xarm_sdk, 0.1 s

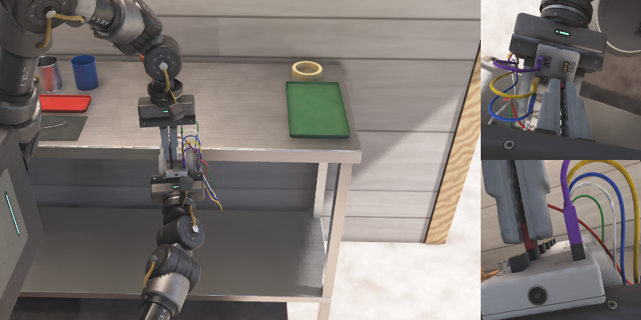R 382 362 166, -12 92 37, 99 13 0, 44. L 380 308 198, 1 -11 -99, -99 -14 0, 4. Camera 543 -637 896, -1 80 -60, 100 2 0
right.set_servo_cartesian([381.6, 362.3, 166.4, 0.0, -68.0, -82.2])
right.set_gripper_position(343)
left.set_servo_cartesian([379.5, 308.2, 198.4, 179.9, -6.6, -82.1])
left.set_gripper_position(29)

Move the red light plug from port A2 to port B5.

right.set_servo_cartesian([381.5, 362.5, 166.5, -0.1, -68.2, -82.2])
right.set_gripper_position(270)
left.set_servo_cartesian([379.3, 307.6, 198.3, 179.9, -6.6, -82.1])
left.set_gripper_position(145)
